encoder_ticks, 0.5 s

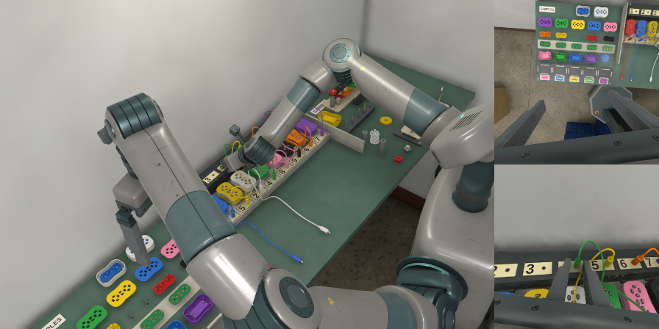R joints 105 23 -126 99 -129 71 -65, 773 -197 82, 65 -30 -70, -41 -91 1, 24. L joints 154 42 -127 78 -49 110 -151, 524 379 522, 0 0 -100, 0 -100 0, 128. Torso joints 615. Base. Camera 68 801 1264, 38 -60 -70, -88 -48 -7
3240,2306,615,3174,586,2857,1311,24,3800,2521,605,2936,1488,3304,325,128,615,0,0,2048

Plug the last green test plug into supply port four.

3277,2326,646,3173,724,2836,1203,24,3801,2522,605,2938,1489,3304,326,128,615,0,0,2048
